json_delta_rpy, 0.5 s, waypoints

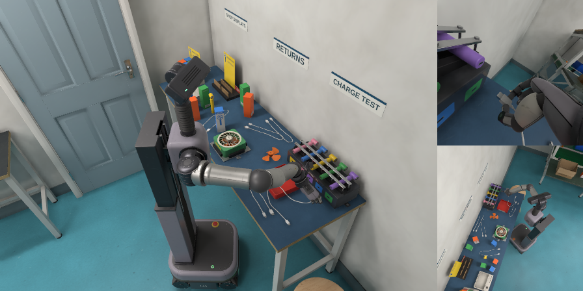R 617 -92 67, 33 15 -93, 46 -89 2, 5, tips 15 26 91, 15 50 92, 5 38 53, -8 36 47. Base. Camera 303 -960 1260, -10 72 -69, 99 5 -9

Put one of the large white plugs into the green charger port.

{"arm": {"position": {"x": 2.1, "y": -2.8, "z": -2.4}, "rotation": {"roll": 0.0, "pitch": -0.1, "yaw": 0.1}, "grip": 0.00, "thumb": {"thumb_x": 0.1, "thumb_y": 12.0, "thumb_z": -6.2}, "index": {"index_x": 1.3, "index_y": -10.5, "index_z": -5.6}, "middle": {"middle_x": 0.0, "middle_y": 0.0, "middle_z": 0.2}, "ring": {"ring_x": 0.0, "ring_y": -1.1, "ring_z": 0.9}}, "base": {"forward": -0.1, "left": 0.0, "turn_left": 0.0}}
